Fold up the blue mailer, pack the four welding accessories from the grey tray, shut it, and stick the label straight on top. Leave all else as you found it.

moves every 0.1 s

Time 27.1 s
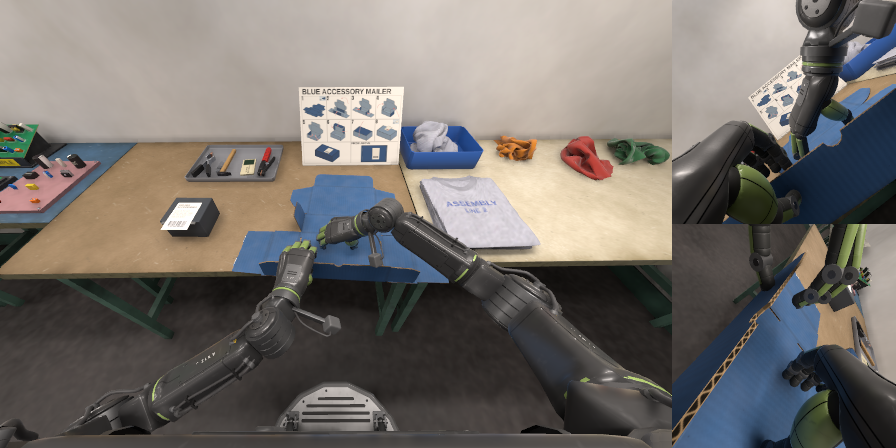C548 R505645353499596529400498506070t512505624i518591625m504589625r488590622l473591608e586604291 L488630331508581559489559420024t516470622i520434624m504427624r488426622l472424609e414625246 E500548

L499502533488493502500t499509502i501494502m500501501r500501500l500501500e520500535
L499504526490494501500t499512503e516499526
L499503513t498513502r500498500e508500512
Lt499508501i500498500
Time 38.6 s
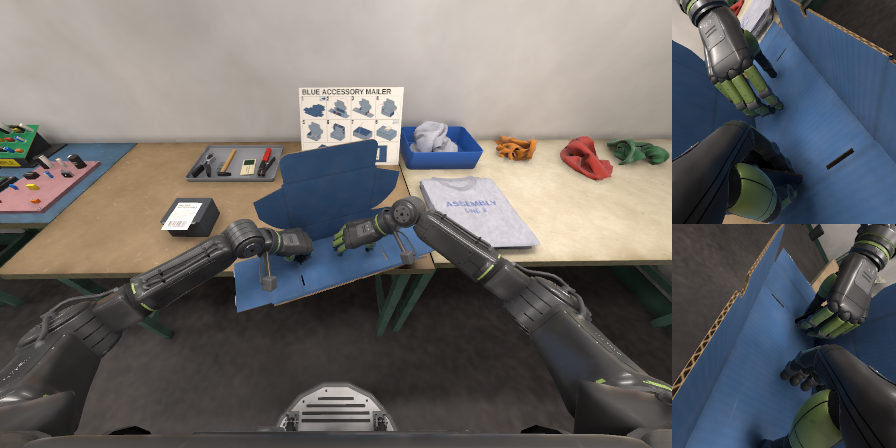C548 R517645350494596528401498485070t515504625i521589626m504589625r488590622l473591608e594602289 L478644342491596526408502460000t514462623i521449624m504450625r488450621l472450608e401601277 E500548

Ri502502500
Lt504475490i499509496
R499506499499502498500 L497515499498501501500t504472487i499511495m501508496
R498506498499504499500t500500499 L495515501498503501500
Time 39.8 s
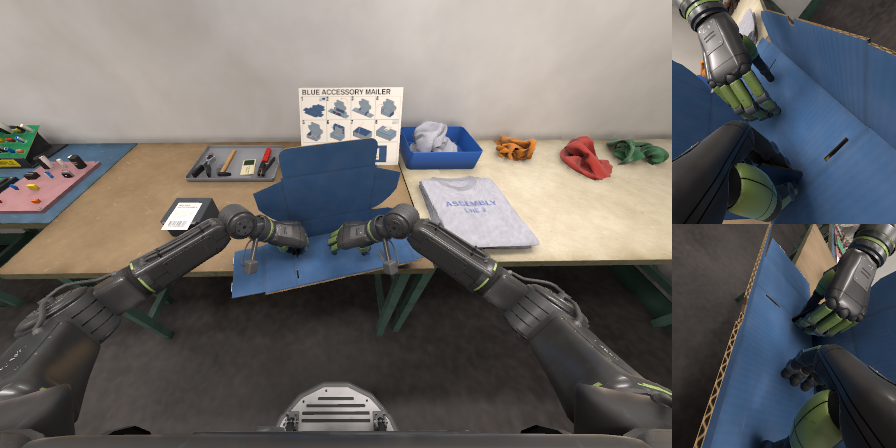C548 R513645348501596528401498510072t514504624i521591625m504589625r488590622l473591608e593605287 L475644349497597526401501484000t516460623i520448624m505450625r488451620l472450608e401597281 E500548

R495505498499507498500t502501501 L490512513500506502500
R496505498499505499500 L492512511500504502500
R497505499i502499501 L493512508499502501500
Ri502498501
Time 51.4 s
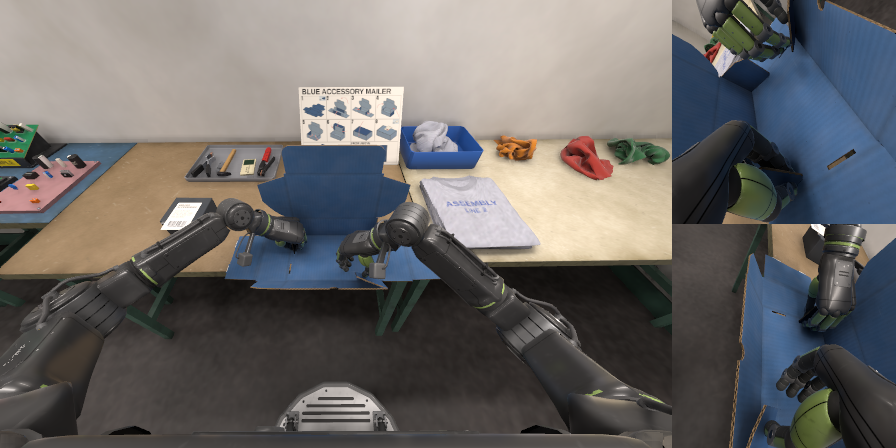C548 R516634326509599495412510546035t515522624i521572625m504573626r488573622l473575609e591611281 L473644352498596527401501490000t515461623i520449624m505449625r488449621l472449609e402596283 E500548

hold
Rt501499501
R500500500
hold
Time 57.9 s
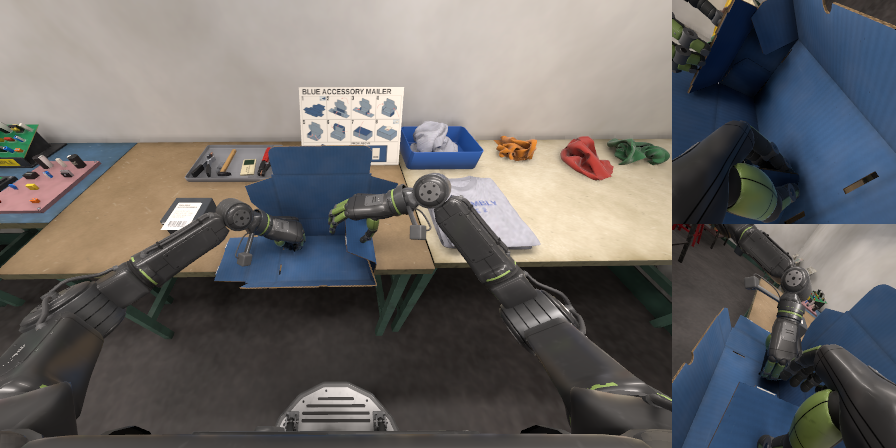C548 R513614342469595507407468520065t516508624i521588625m504588625r488589622l473589609e594606285 L473644353498596527401501489000t516463624i520448624m505454623r488452620l472450608e402596282 E500548

R533467499502512506500t499499500
R539478494501514505500t499496500i500503500m500503500r500503500l500503499
R544490490501515504500t500495500l500502499
R547499487501516503500t500494500i500503500m500503500r500503500l500502499
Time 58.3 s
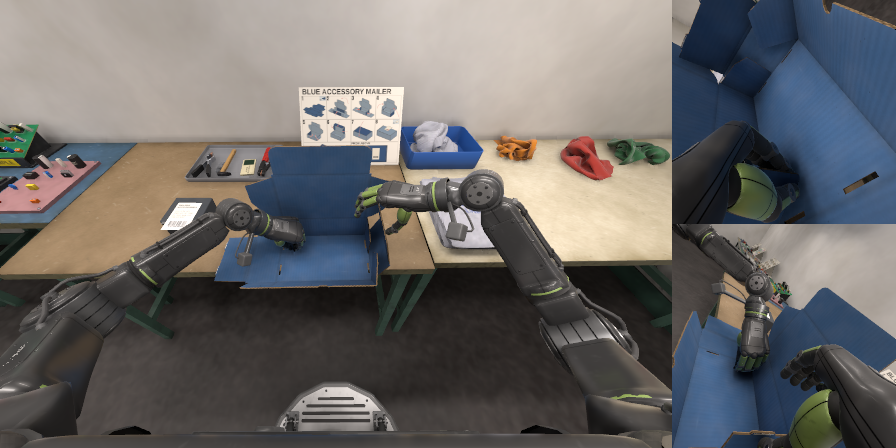C548 R529604341465592516416461537071t515505624i521591625m504591625r487591622l473592608e607605274 L472644353498596527401501489000t516463624i520449624m505454623r488452620l472450608e402596282 E500548

R549503485501516503500
R550505485501516503500t500496500i500503500m500503500r500503500l499504498
R550506485501516502500e526494445
R538504488501513501500e517494457
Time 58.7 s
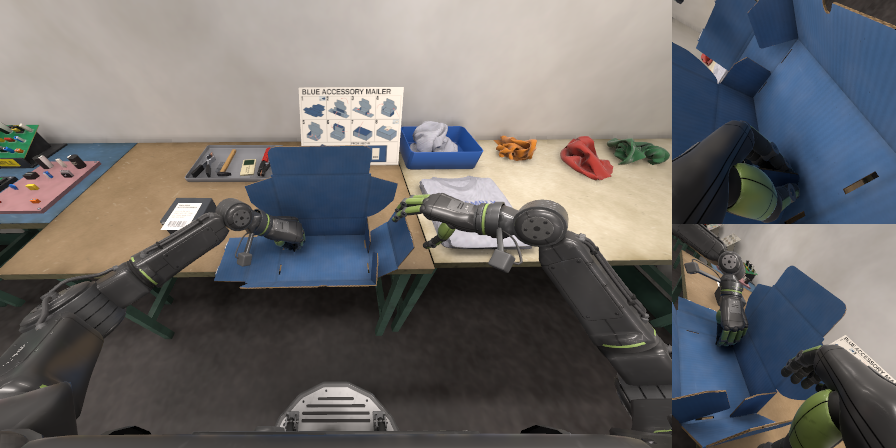C548 R551606335466590527429457556079t515500624i521594625m504594625r487594622l473592608e620603252 L472644353498596527401501489000t516463624i520449624m505454623r488452620l472450608e402596283 E500548

R518502495
R504501500500501500500
hold
hold
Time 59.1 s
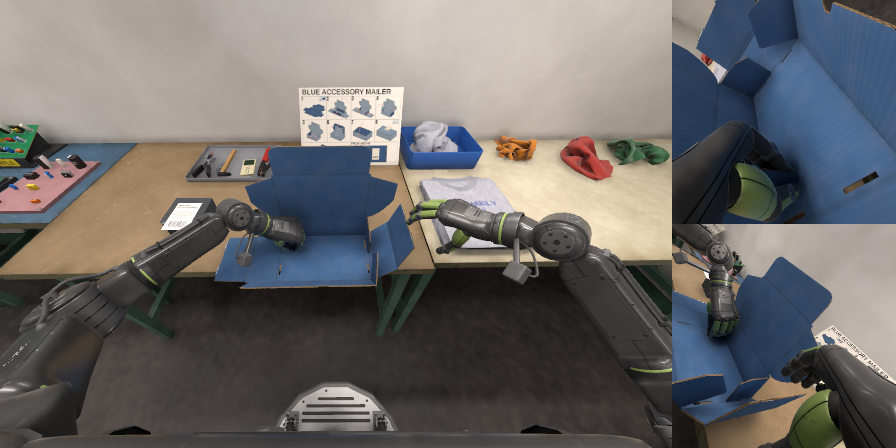C548 R556606333467590529432456559080t515499624i521594625m504594625r487595622l473592608e622602246 L472644353498596527401501489000t516463624i520449624m505454623r488452620l472450608e402596283 E500548

Re505493500
Re514480499
Re519470499
Re519467500
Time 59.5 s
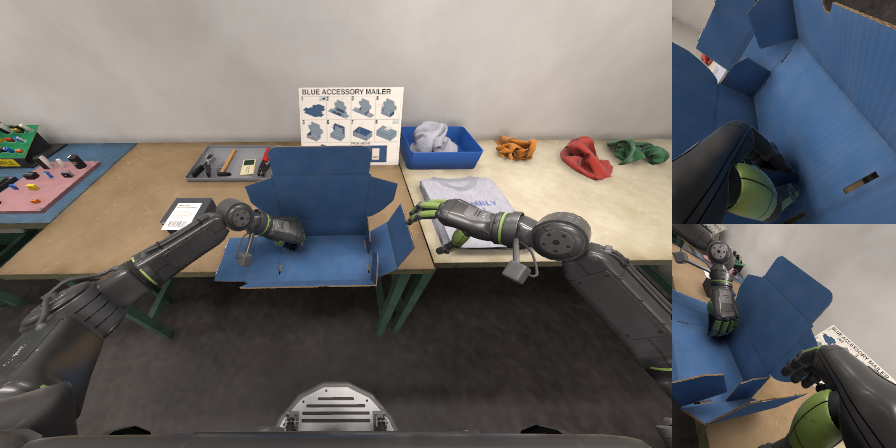C548 R556606333467590529432456559080t515499624i521594625m504594625r487595622l473592608e627595246 L472644353498596527401501489000t516463624i520449624m505454623r488452620l472450608e402596283 E500548

Re516468501
Re513470501
Re511471502
R501500500500501501500e509473501
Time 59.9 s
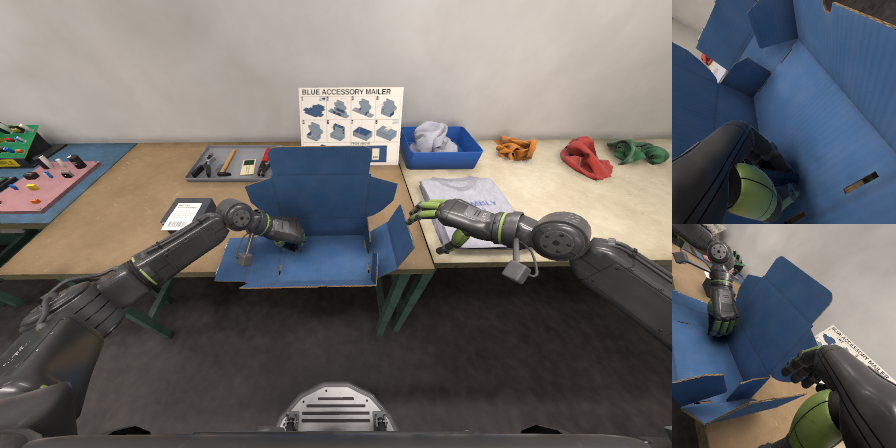C548 R556606333467590529432456559080t515499624i521594625m504594625r487595622l473592608e633581247 L472644353498596527401501489000t516463624i520449624m505454623r488452620l472450608e402596283 E500548

R506506497501507501500e510472491
R511512492503513502500e509471482
R510514489503514503500
R507511489503511503500
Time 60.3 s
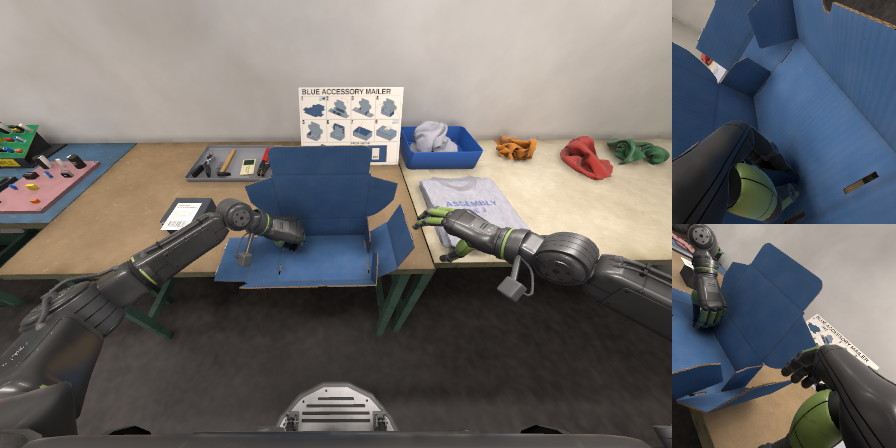C548 R560610331470588537443453567080t515499624i521594625m504594625r487595622l473592608e637570241 L472644353498596527401501489000t516463624i520449624m505454623r488452620l472450608e402596283 E500548

R506510491503510502500
R504513491503512502500e493530475
R502519490503515502500e481558465
R498523488504517502500e465577457
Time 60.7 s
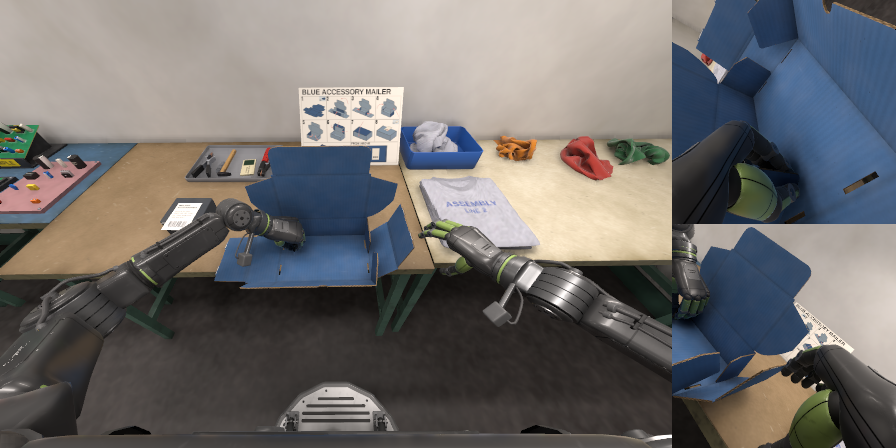C548 R562616326474585546458447574080t515499624i521594625m504594625r487595622l473592608e633583229 L472644353498596527401501489000t516463624i520449624m505454623r488452620l472450608e402596283 E500548

R493526488504518502500e449580455
R486524489504517501500e439571460
R475517491504513501500e436558471
R465510493504509501500e437547481
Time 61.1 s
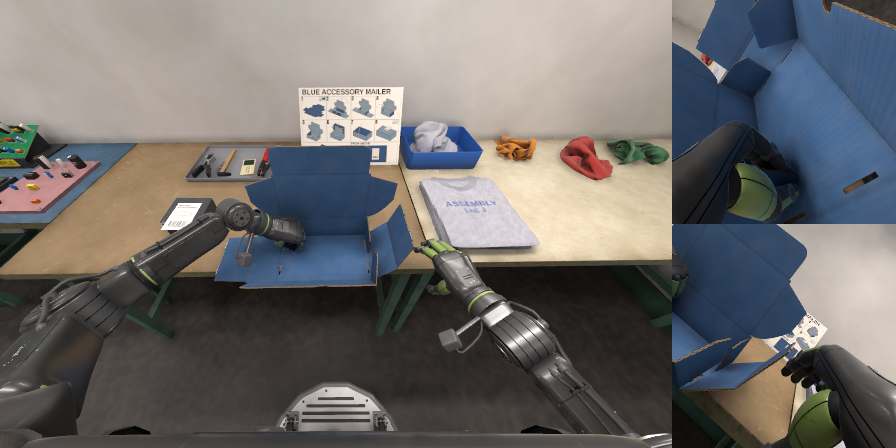C548 R556626322484581556478442578080t515499624i521594625m504594625r487595622l473592608e609613213 L472644353498596527401501489000t516463624i519448624m505454623r488452620l472450608e402596283 E500548

R458505496504506501500e437538489
R455503497503505500500e436531492
R455501498502506500500e434524493
R458500500501507500500e440517498
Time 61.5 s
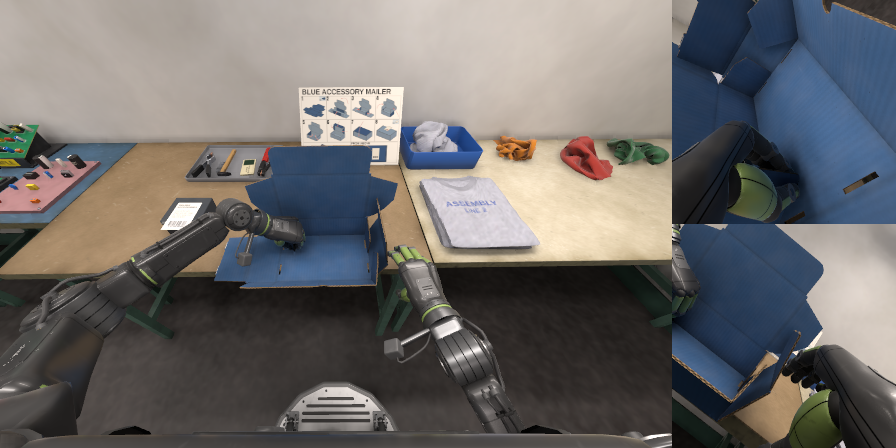C548 R538627320489578561486438577080t515499624i521595625m504594625r487595622l473592608e581627208 L472644353498596527401501489000t516463624i519448624m505454623r488452620l472450608e402596283 E500548

R462500504499507500500i500499500e452512506
R469498510497506500500e470512523
R481495522494502499500e495513548 L501514497
R491494530492498498500i501500500e515511567
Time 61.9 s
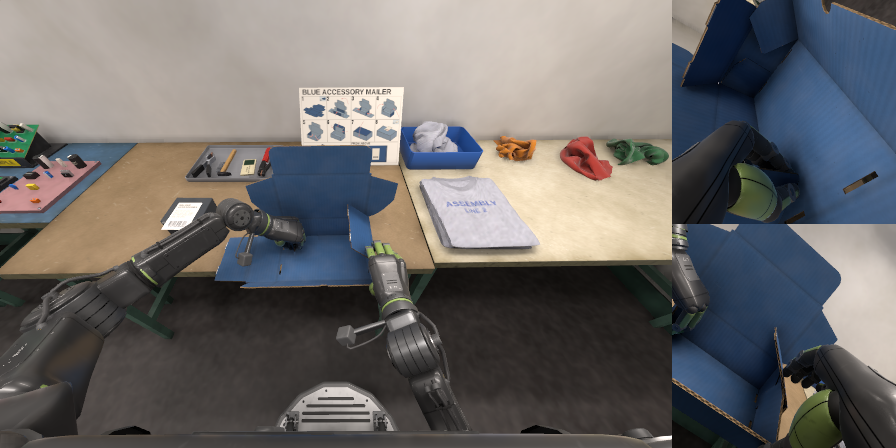C548 R525626324495581559492441580080t515499624i520594625m504594625r487595622l473592608e568633219 L473644353498596528401501489000t516463624i519448624m505454623r488452620l472450608e402596283 E500548

R496495533492496497500e525503571
R498497528493496497500e523497557
R500499516i501500500e512496530
Rt500503500
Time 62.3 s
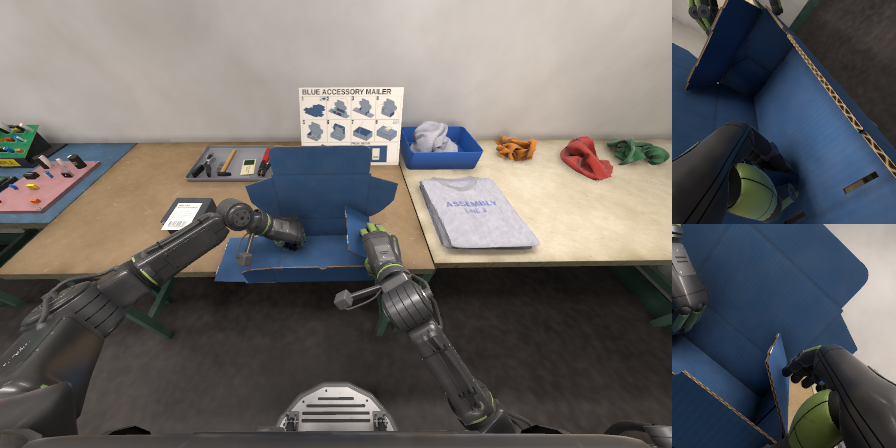C548 R524624334496586551486449585082t515497624i521594625m504594625r487595622l473592608e575633241 L473644353498596527401501489000t516463624i520449624m505454623r488452620l472450608e402596283 E500548

Ri501500501
Rt500504501
R500501502498499498500i501499501
R497503503493498493500t500504501
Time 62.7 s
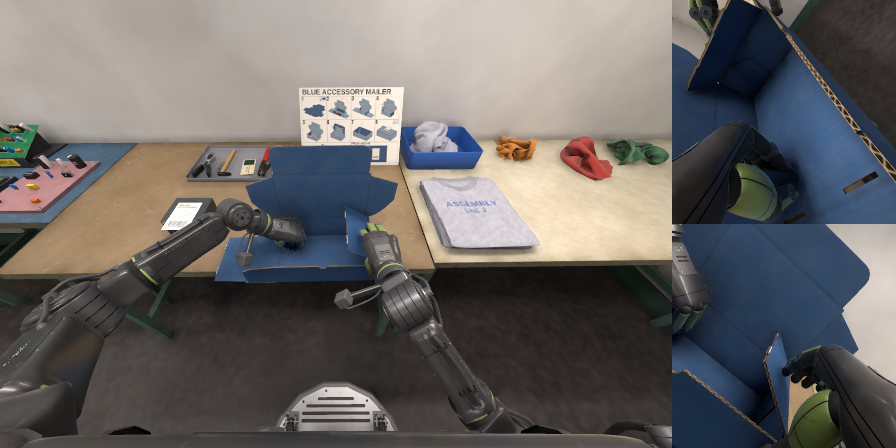C548 R524624334496586550485450585081t515498624i521595626m504594625r487595622l473592608e576633242 L473644353498596527401501489000t516463624i520448624m505454623r488452620l472450608e402596283 E500548

R495505504489497489500t500503501i501502500r500499500e494497529
R494506504488497487500t500506501i500499500m500499500r500495500l499500500e498494537
R495506504489497485500t500508501i500498500m500498500e498492537
R495507504490497484500e496491534
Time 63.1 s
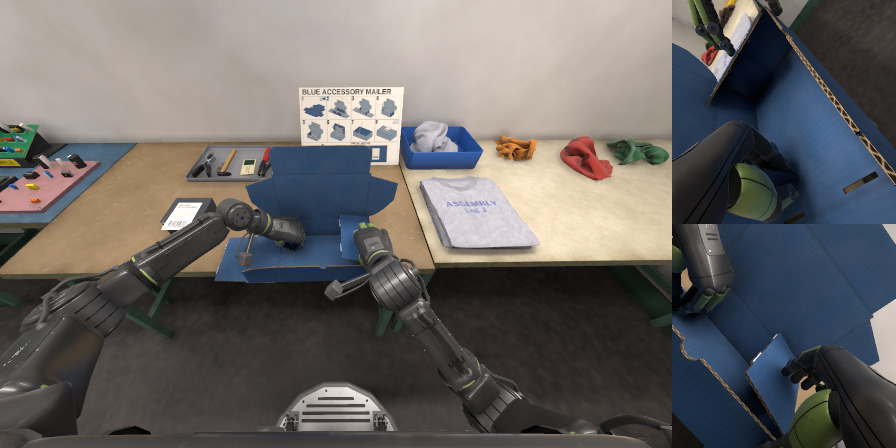C548 R522626335511592537474467591079t515501625i521595626m504594625r487591622l473590609e574630256 L473644353498596527401501489000t516463624i520448624m505454623r488452620l472450608e402596283 E500548

R495507503490496485500e497489533
R496508503490495485500m500499500l500502499e499488531
R496509503490495485500t500505500i501498500e495489526
R497509502490496485500
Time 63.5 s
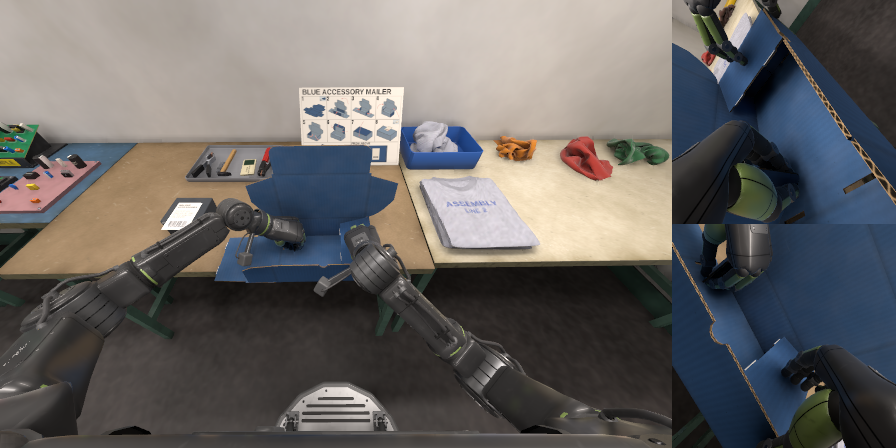C548 R521629335530592525463487592075t515503625i521593626m504592625r487590622l473588609e572626269 L473644353498596527401501489000t516463624i520448624m505454623r488452620l472450608e402596283 E500548

R498510502490498485500t500502500r500499500l499502499
R499511503490500485500r500498500
R501512503489503485500t500500499i500501500
R502513503488505485500
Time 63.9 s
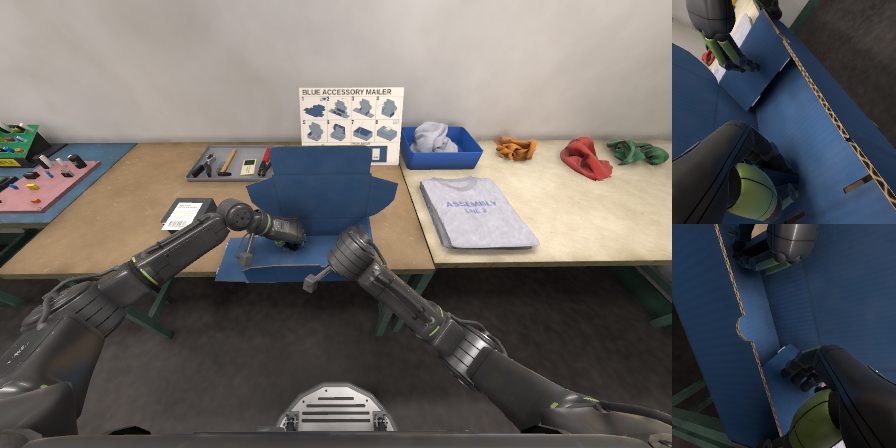C548 R520632336550586514462507592074t515503625i521592626m504592625r487589622l473587610e566623277 L473644353498596527401501489000t516463624i520448624m505454623r488452620l472450608e403596283 E500548

R504513503489505488500t500499500i500502500
R505509502494503494500t500501500i500500499m500499500r500498500l500502499
hold
hold
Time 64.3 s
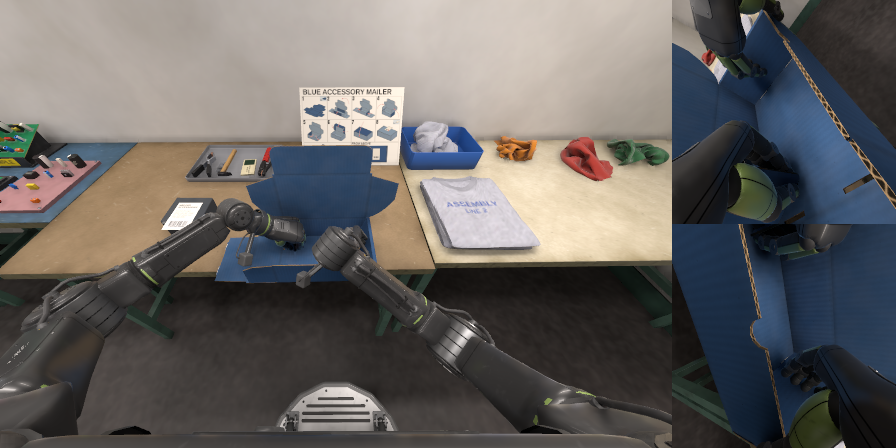C548 R521635336560580505467519593075t515502624i521593625m504591625r488589621l474586610e562621279 L473644353498596527401501489000t516463624i520448624m505454623r488452620l472450608e403596283 E500548

Rt500501500l499503499
hold
R504502499498500500500l499502499
R507501497496497500500t500498500i500502500m500502500r500502501l500504499
R510500496495493500500t500493500i500506500m500507500r500505500l500509497
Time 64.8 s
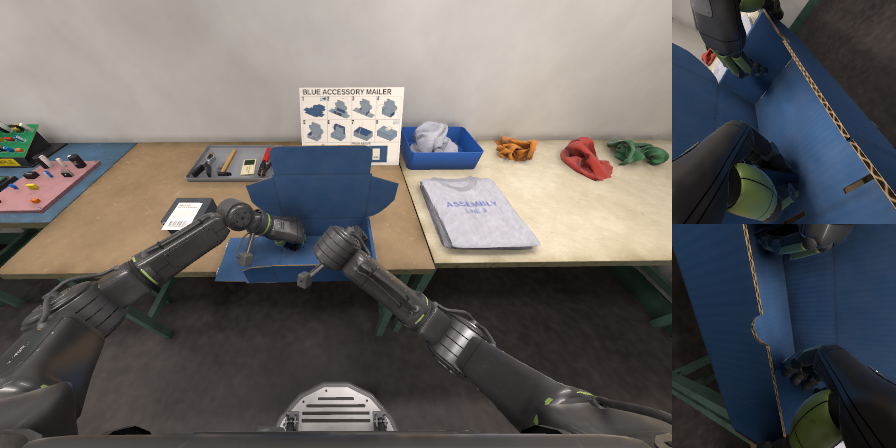C548 R522635335560580505465521591075t515502624i521593625m504591625r488591621l473585610e563621279 L473644353498596527401501489000t516463624i520448624m505454623r488452620l472450608e403596283 E500548

R511500496495490501500t500491500i500507500m500509500r500509500l499515494
R512501498496488503500r499509500
R512502500498486505500r499508500l499507497
R513503501499485506500l499505498
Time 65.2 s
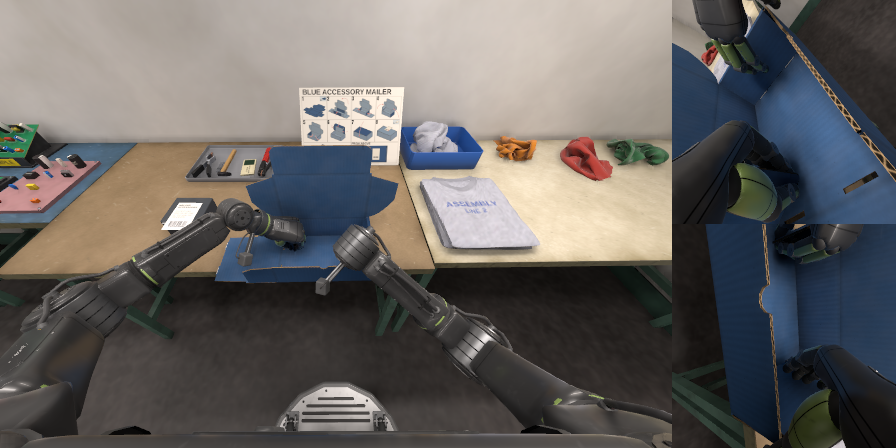C548 R525634334555582512447523582092t515493624i521600625m504600625r488602621l473597606e570621277 L473644353498596527401501489000t516463624i520448624m505454623r488452620l472450608e403596283 E500548

R513503501499484506500r498501501
R512503502499483507500t500502500i500498500m500498500r499497501l499500500
R511503504498483507500m500497500r499495501
R509503506498484506500t500503500i500497500m500499500r500499501l500495502
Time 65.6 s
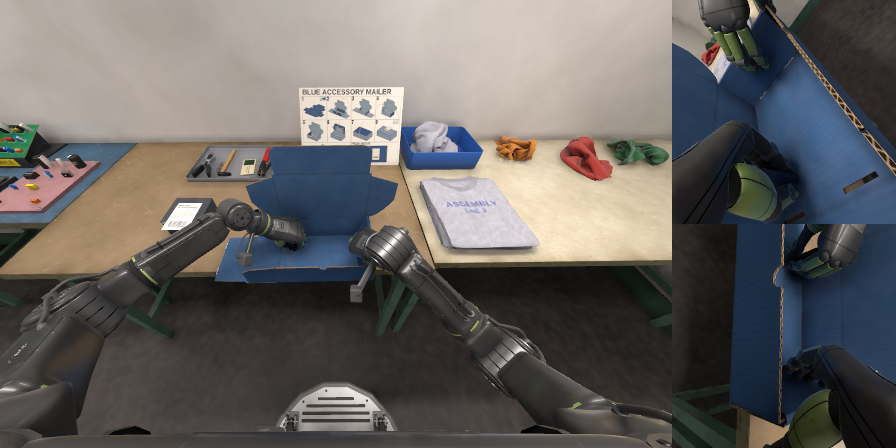C548 R529635336542587524426518565089t515495624i521598625m504600625r487603621l472598606e582621273 L473644353498596527401501489000t516463624i520448624m505454623r488452620l472450608e402596283 E500548

R508504508498484506500t500508501i500495501m500498500r500498501
R507505509497483506500
R507505509496483506500t500508501i500495501m500496501r500499500l499499500
R506504510496483506500i500496500l499500500
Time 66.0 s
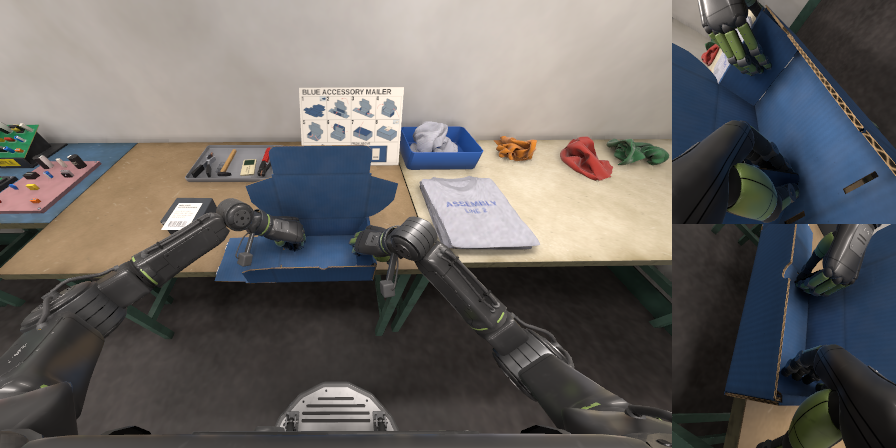C548 R530637339528591529411513544079t516502625i521594626m504598625r487601622l473591608e591618272 L473644353498596527401501489000t516463624i520448624m505454623r488452620l472450608e402596283 E500548

R505504511496483506500m500497500
R504503512496483505500t500502500i499497500m500497500l499501500
R502502512496483504500t500502500i499497500l499501500
R502502512496483504500t500502500m500498500
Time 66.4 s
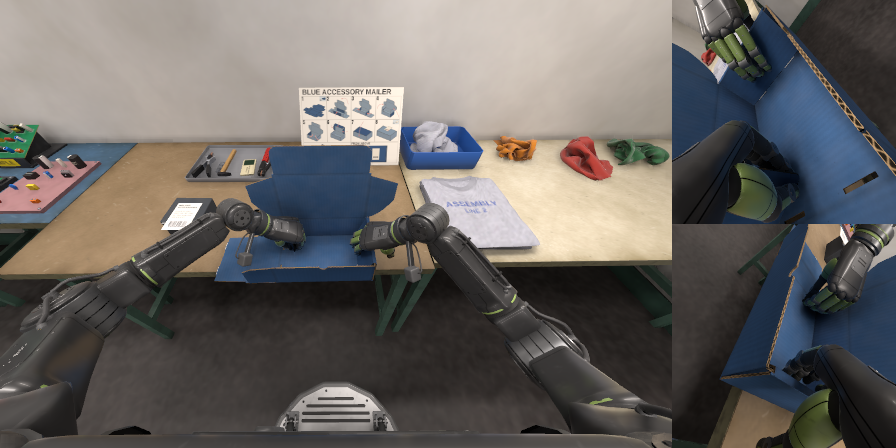C548 R531638343514595529402509519072t516506625i521592625m504595625r487602622l473591609e594614275 L473644353498596527401501489000t516463624i520448624m505454623r488452620l472450608e402596283 E500548

R501503512496483504500t500502500i500496500m500498500
R500503512495483504500t500502500m500498500
R499502512494483504500t500502500i500496501m500498500l500499500
R499501510495486503500t500502500m500498500
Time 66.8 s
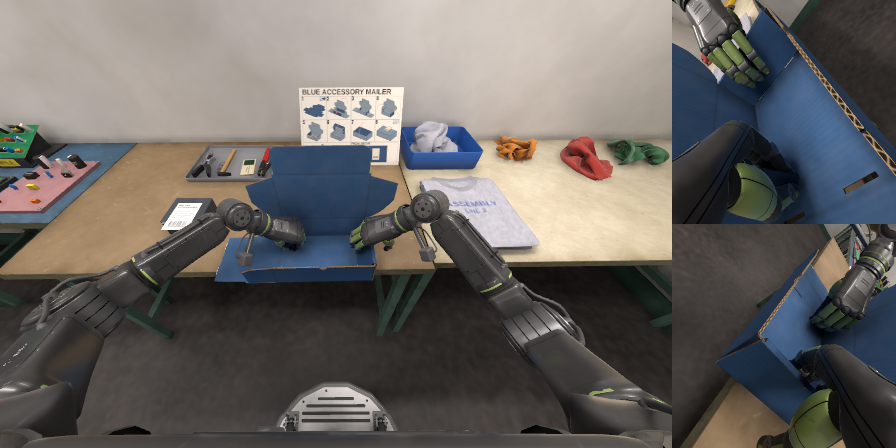C548 R530640348501597523400503493068t516508625i521590625m504592625r487602622l472590609e592610282 L473644353498596527401501489000t516463624i520448624m505454623r488452620l472450608e402596283 E500548

R500500506497493501500t500502499i500496500
R501500502499498500500l500499500
Rt500502500i500495500m500498500l500498501
Rt500503500i500494500m500496500
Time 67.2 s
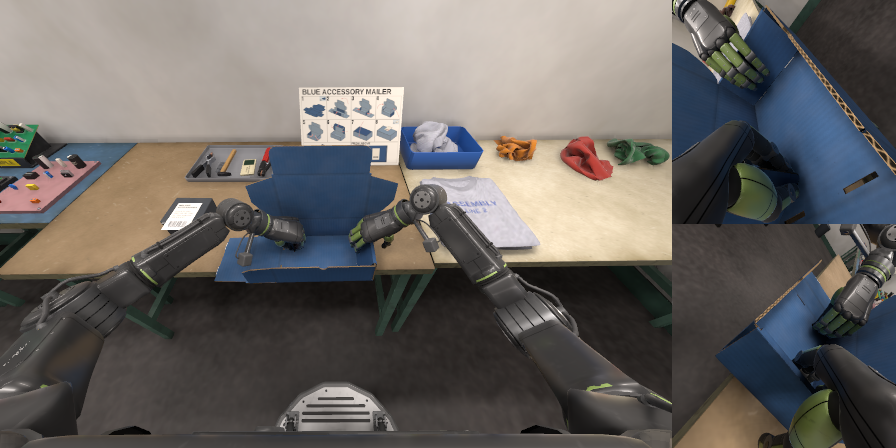C548 R530640349499598521401502486065t516510625i521589625m504591625r487602622l472589609e591608285 L473644353498596527401501489000t516463624i520448624m505454623r488452620l472450608e402596283 E500548

Rt500504500i500493500
Rt500504500i500493500m500497500l500501500
Rt500506500i499492500m500496500r500499500l500502499
Rt500507499i499491500m500496500
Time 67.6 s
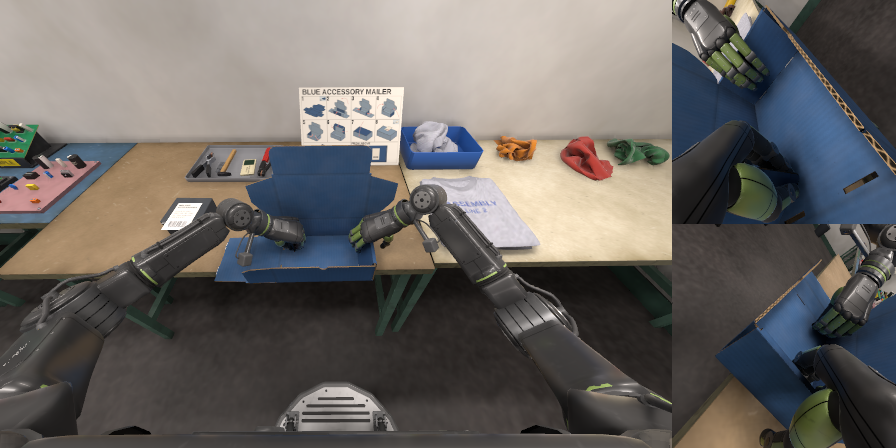C548 R530640349499598521401502486056t516515625i521585626m504586625r487602622l473588609e591608285 L473644353498596527401501489000t516463624i520448624m505454623r488452620l472450608e402596283 E500548

Rt500508499i500490500m500495500
Rt500508498i500489499m500495499r500499500
Rt500509498i500488499m500494499
Rt500509498i500487498m500494499r500498500
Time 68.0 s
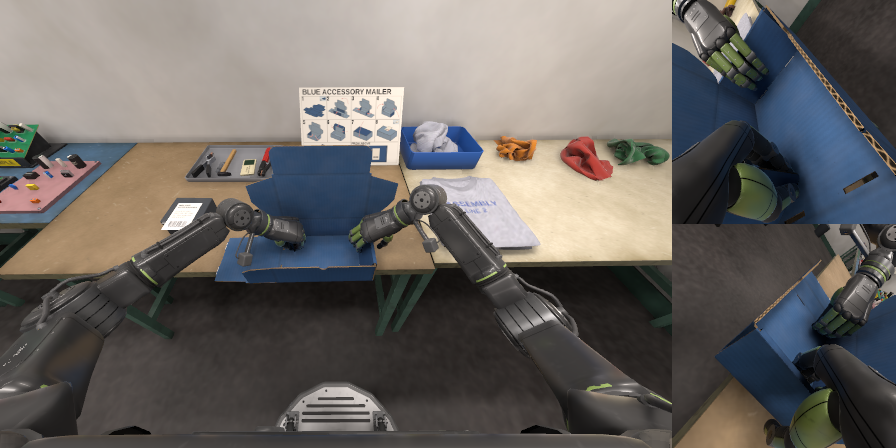C548 R530640349499598521401502486041t516525623i521581626m504580625r487601622l473587610e591608285 L473644353498596527401501489000t516463624i520448624m505454623r488452620l472450608e402596283 E500548

Rt500508499i500486499m500495500
Rt500507499i500486499m500495500r500498500l499503499
Rt500507498i499485498m500495499r500498500
Rt500506498i499485497m500494499r500498500
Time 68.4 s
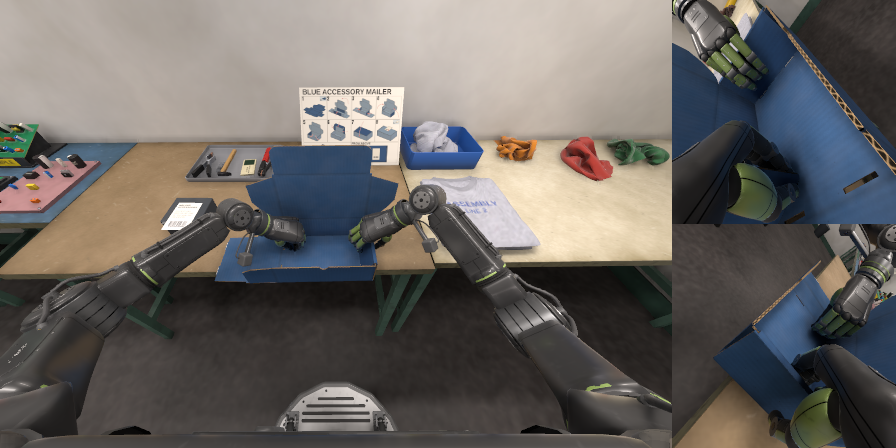C548 R529640349498598521401501486027t516534621i521577626m504576625r487598622l473587610e591608285 L473644353498596527401501489000t516463624i520448624m505454623r488452620l472450608e403596283 E500548

R503502500t501506498i499484497m500494499r500497500
R503503501500499500500i500484497
R502504501t501505499i500484497m500495499r500497500
R502506501500499499500t500506499r500497500
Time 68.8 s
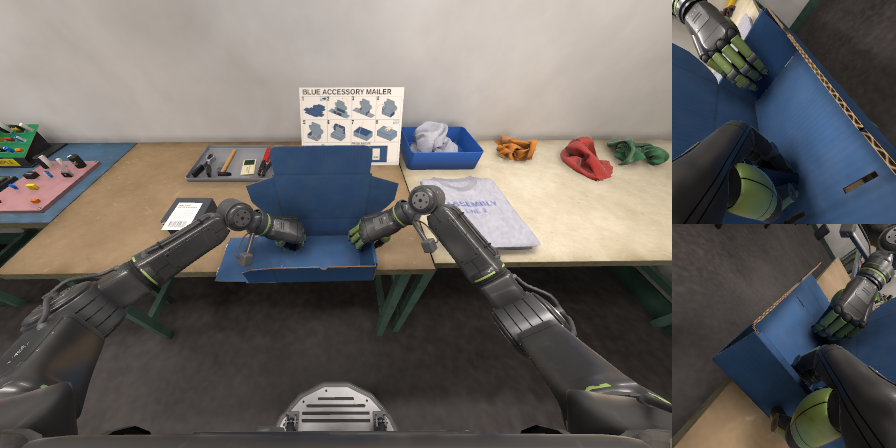C548 R528640349498598521401501485021t517538620i521574625m504572624r487595622l473587610e590609285 L473644353498596527401501489000t516463624i520448624m505454623r488452620l472450608e403596283 E500548

R502508501500499499500t500509497i500483496m500495499r500497500
R502509502500499499500t500511496m500495499r500496500
Rt501513496i500483497r500496500
Rt501514495i500483497r500496500
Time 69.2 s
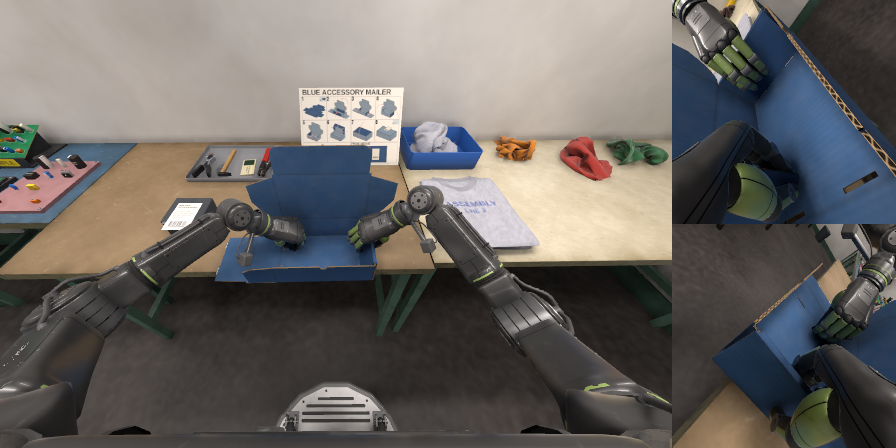C548 R528640350497598522401501484019t517537621i521573625m504570624r488591622l473587610e590609286 L473644353498596527401501489000t516463624i520448624m505454623r488452620l472450608e402596283 E500548

Rt501515494i499482497r500496500
R503509501t501516493i499481496m500495500r500496500l499502499
Rt500517493r500496500
Rr500496500
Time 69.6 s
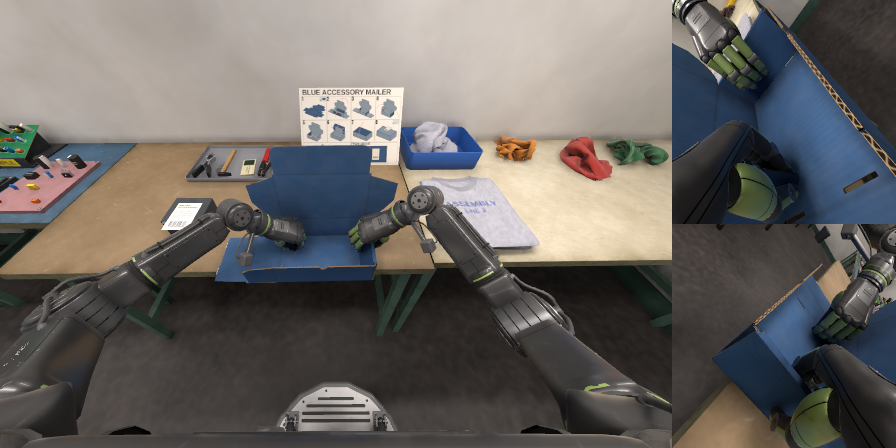C548 R528640350497598522401500483019t517537621i520572625m504570624r488586622l473586610e590609285 L473644353498596527401501489000t516463624i520448624m505454623r488452620l472450608e402596283 E500548

Rr500496500
R503508502r500496500
R503506502r500496500
R502505502r500496500
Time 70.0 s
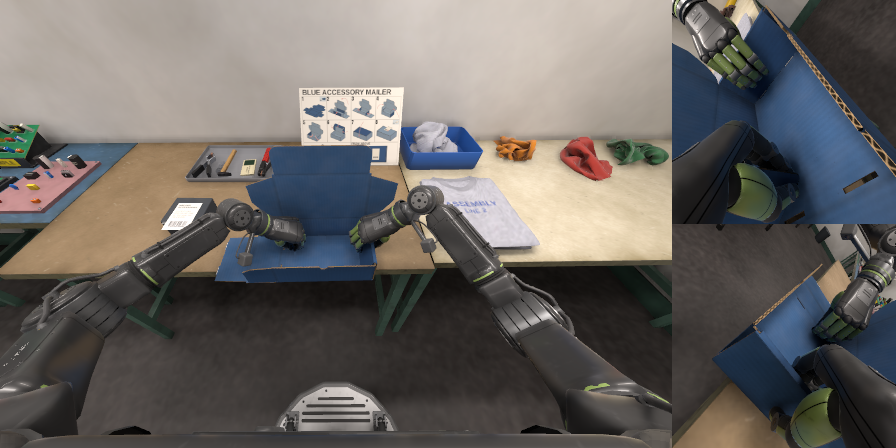C548 R528640350497598521401500483019t517537621i520572625m504570625r488581622l473585610e590609285 L473644353498596527401501489000t516463624i520448624m505454623r488452620l472450608e402596283 E500548

Rr500496499
Rr500496499
hold
Rr500497500
hold
Rr500497500
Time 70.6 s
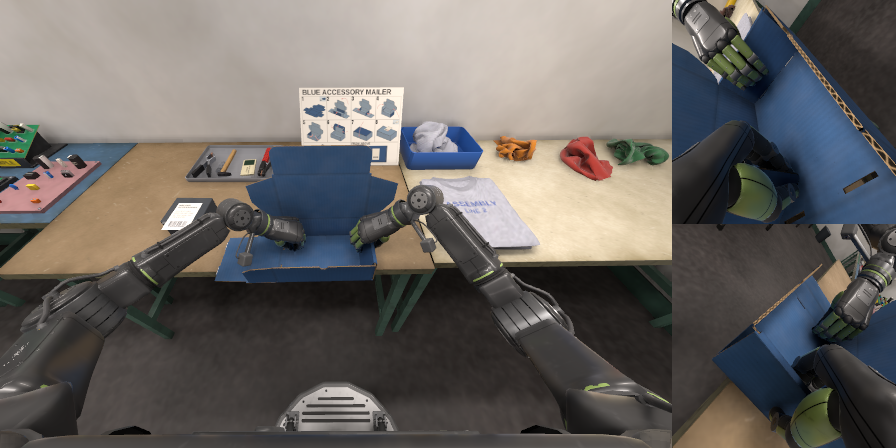C548 R528640349497598521401501483019t517537621i520572626m504570625r488574621l473585610e590609286 L473644353498596527401501489000t516463624i520448624m505454623r488452620l472450608e402596283 E500548

hold
Rr500497500
R503504502
R503502502
R502501502r500497500
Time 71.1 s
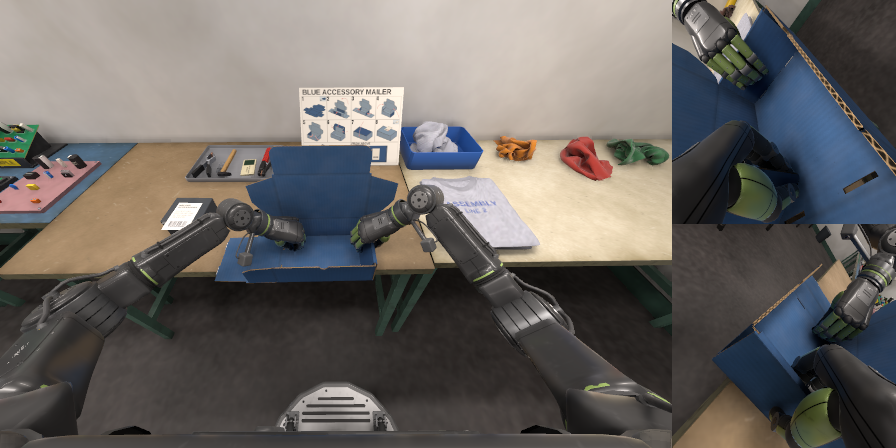C548 R528640349497598521401501483019t517537621i520572626m504570625r488571621l473585610e590608285 L473644353498596527401501489000t516463624i520448624m505454623r488452620l472450608e402596283 E500548

R502499502500500499500
R502498501
Rt500520491i500479495m501493498r500498500
R502499501
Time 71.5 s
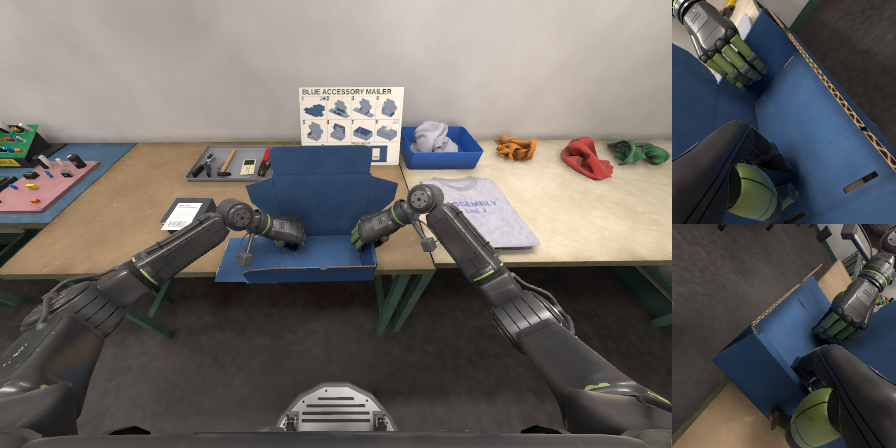C548 R528640349498598521401501483018t517537621i521572626m504569625r488568621l473586610e590608285 L473644353498596527401501489000t516463624i520448624m505454623r488452620l472450608e402596282 E500548

hold
Rt500521491m500494499r500498500
hold
hold
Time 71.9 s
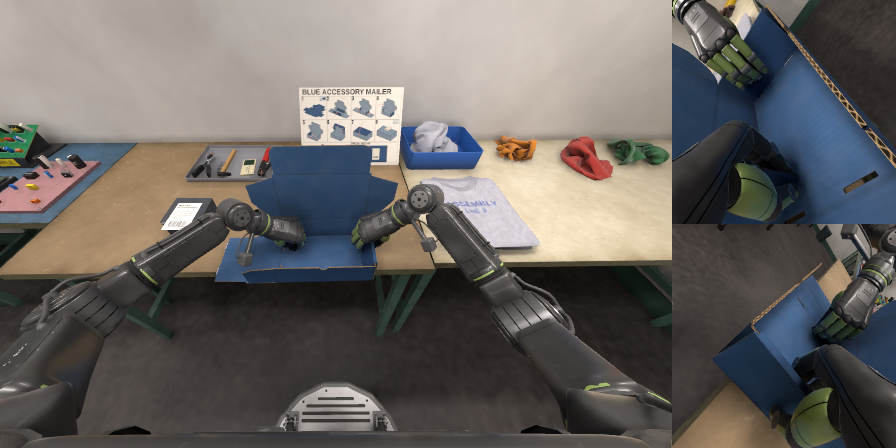C548 R528640349498598521401501483016t517538621i521570626m504568625r488566621l473586610e590608285 L473644353498596527401501489000t516463624i520448624m505454623r488452620l472450608e402596283 E500548

Rr500498500
hold
R501499501
Rr500498500
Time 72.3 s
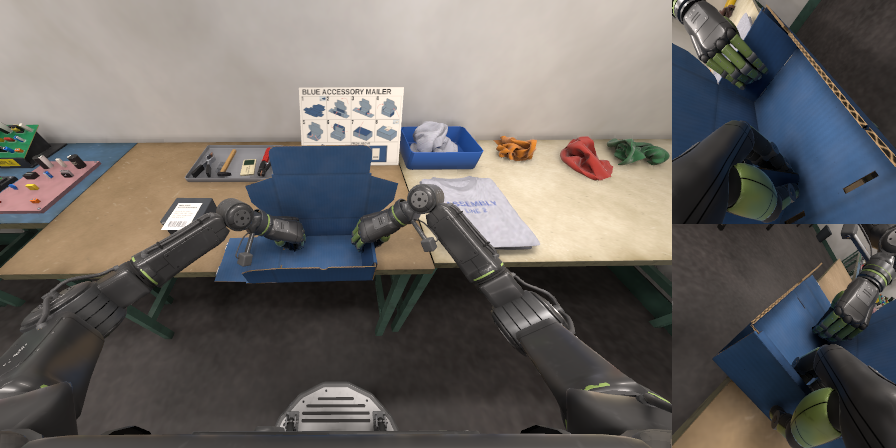C548 R528640349498598521401501483015t517538621i521570626m504568625r488565621l473586610e590608285 L473644353498596527401501489000t516463624i520448624m505454623r488452620l472450608e402596283 E500548

hold
hold
R502499501500500501500t500522490i499480495m500493499r500498500
R502498501499500503500
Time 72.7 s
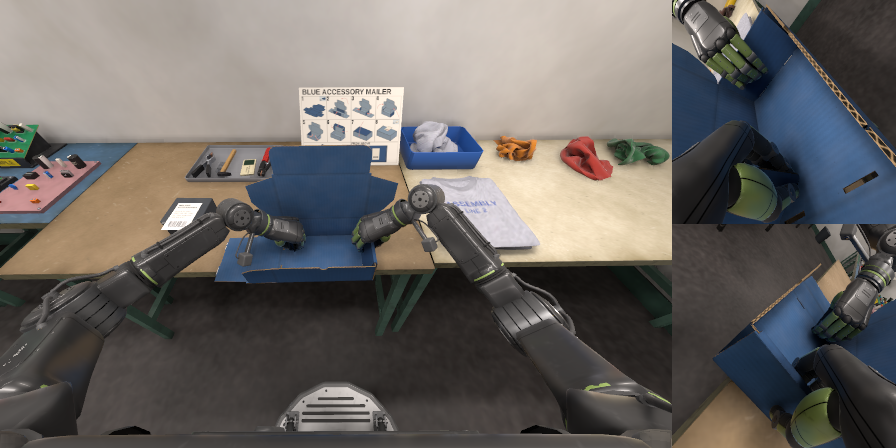C548 R528640349496598521401500483014t516539621i521569626m504567625r488564621l473586610e590608285 L473644353498596527401501489000t516463624i520448624m505454623r488452620l472450608e402596283 E500548

R502498501499500504500
R502498501500500505500t501522489i499480494m500493498r500497499
R502498501500500505500
R501497501499500505500
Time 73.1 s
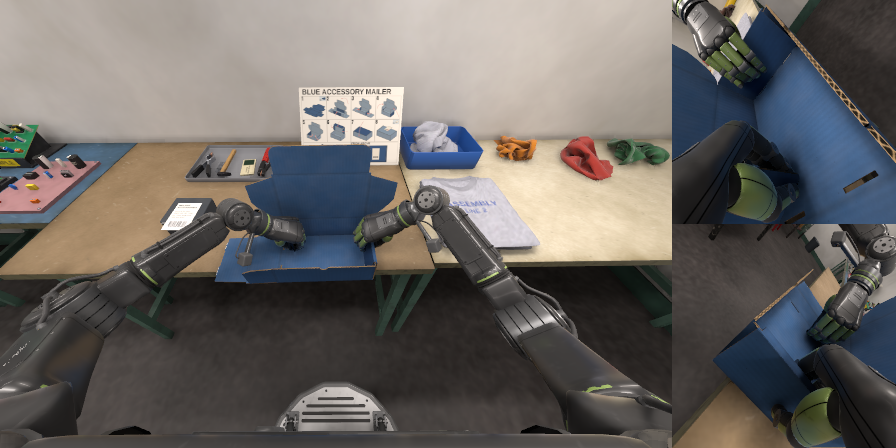C548 R529640349489597520402493483010t516541621i520566626m504565625r488563621l473586610e590609284 L473644353498596527401501489000t516463624i520448624m505454623r488452620l472450608e402596282 E500548

R501497501499500504500
R501497500499500504500
R500498500
R500498500500500501500
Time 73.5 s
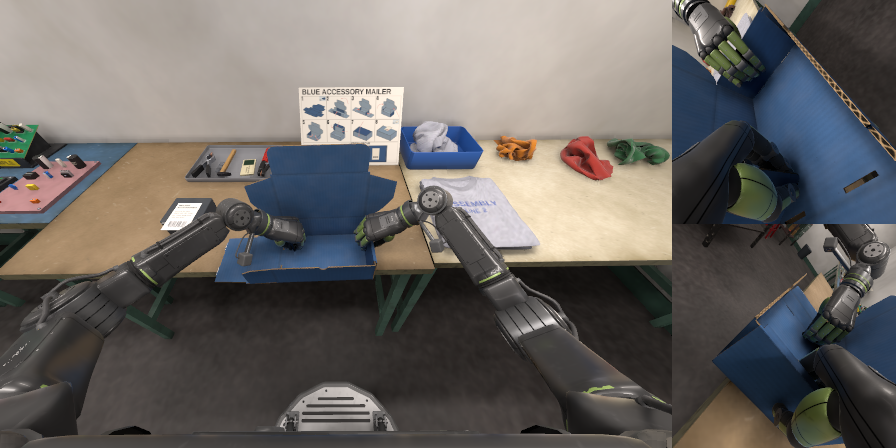C548 R529639349485597518402488483007t515542620i520564625m504564625r488562621l473587610e590610283 L473644353498596527401501489000t516463624i520449624m505454623r488452620l472450608e402596282 E500548

hold
Rt502520490i500484495m500495498r500498500
hold
hold
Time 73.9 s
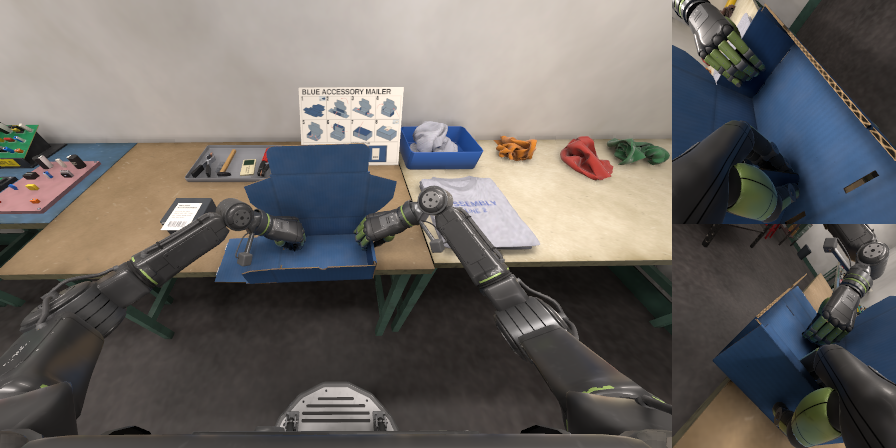C548 R529639349485597519402488483004t515543620i521562625m504562624r488561621l473587610e590610283 L473644353498596527401501489000t516463624i520449624m505454623r488452620l472450608e402596282 E500548

hold
R497502500506500497500t502516493i499488496m500497500r500499500 Lt502472488i500511496m500503499
R495506500513500494500t502512495i500490497m500499500 Lt501481493i500507497m500502499
R494508500516501494500t501510496i500492498l500503499 Lt500493498i500503499m500501500
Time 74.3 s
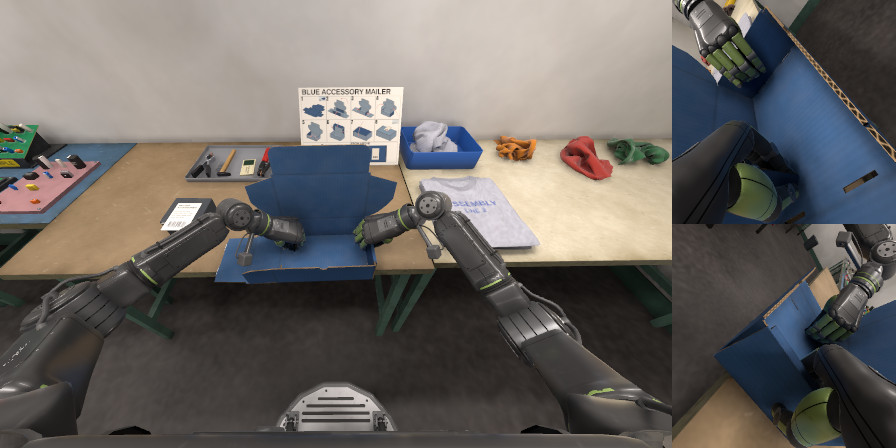C548 R528640350490595531402495483004t517542621i521561625m504561624r488560621l472587610e591611281 L472644353498596527401501489000t516463624i519448624m505454623r488452620l472450608e402596283 E500548

R495510500516501495500t500509497i500494498m500501500 Lt500501500i500499500m500499500r500499500l500499500
R496512501516500497500t499507498i499495499 Lt500503500i500497500m500497500r500496500l500496500
R497512502516499500500t499507498m500499500 Lt501505500i500495500m500494500r500494500l499495500
R497511503517499501500t500507498i500497500 Lt501505500i501491501m500491501r500489501l499491500
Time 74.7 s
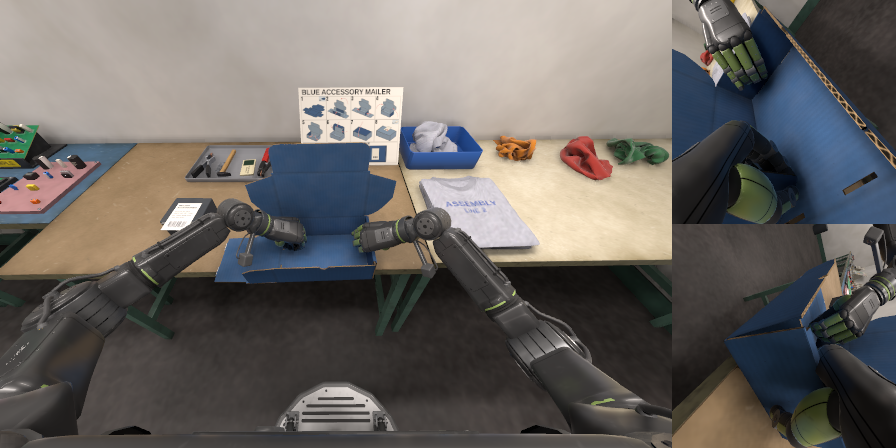C548 R528643352492585553401501483006t517539622i521559625m504561624r488560621l473588610e594614274 L473644353498596527401501489002t514465623i519447623m505449623r488447620l472446608e402596283 E500548

R498510503516499502500t500507498 Lt501506501i501488502m500489502l500490501
R499511501510499501500 Li502487503m499491502r499493501l500492501
Rt497506498i500496498 Lt501507502i502486504
Lt502508502i503485504l500498500
